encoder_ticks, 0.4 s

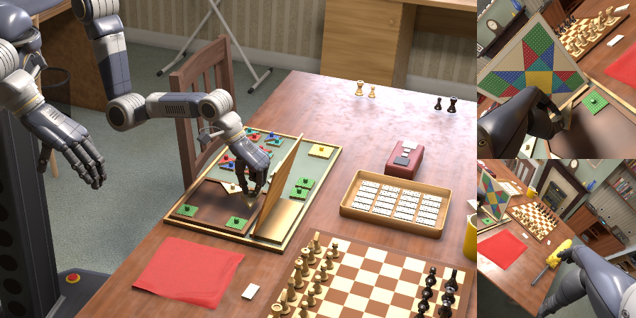R joints 96 67 -38 111 81 -108 -1, 324 -449 362, 0 0 -100, 100 0 0, 96, tips 15 -12 123, 21 106 124, 4 106 125, -13 107 122, -28 104 102. L joints -32 28 15 78 -8 -68 2, 561 15 71, 0 0 -100, -97 26 0, 1, tips 15 -35 124, 16 -57 125, 6 -44 66, -10 -42 58, -22 -41 53. Torso joints 586. Base. Camera 873 -1413 1024, -20 84 -51, 97 25 2
3146,2809,1611,3315,2968,824,2036,96,15,-12,123,21,106,124,4,106,125,-13,107,122,-28,104,102,1685,2362,2213,2940,1954,1274,2072,1,15,-35,124,16,-57,125,6,-44,66,-10,-42,58,-22,-41,53,586,0,0,2048

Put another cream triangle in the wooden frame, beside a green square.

3146,2809,1611,3315,2968,824,2036,96,15,-12,123,21,106,124,4,106,125,-13,107,122,-28,104,102,1669,2354,2206,2911,1942,1311,2105,0,16,-42,122,17,-52,124,6,-44,66,-10,-41,59,-22,-41,53,586,0,0,2048
